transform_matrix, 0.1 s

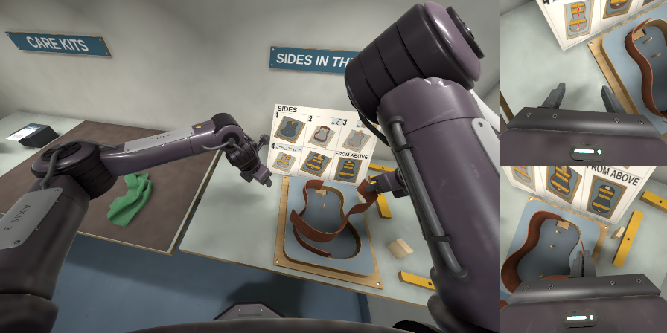R 463 -402 984, 39 9 -92, 22 -98 0, 2. L 547 -56 945, 30 -32 -90, -73 -68 0, 70. Base. Camera 136 -4 1452, 68 -2 -73, -3 -100 0
right matrix: 0.895 0.215 0.391 0.463 0.197 -0.977 0.086 -0.402 0.401 0.000 -0.916 0.984; gripper: 0.002
left matrix: 0.614 -0.730 0.300 0.547 -0.657 -0.683 -0.318 -0.056 0.438 -0.002 -0.899 0.945; gripper: 0.070
base: 0.000 0.000 0.000

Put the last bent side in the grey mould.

right matrix: 0.853 0.365 0.372 0.477 0.334 -0.931 0.147 -0.392 0.400 -0.001 -0.917 0.984; gripper: 0.000
left matrix: 0.614 -0.730 0.300 0.547 -0.657 -0.684 -0.318 -0.055 0.437 -0.002 -0.899 0.945
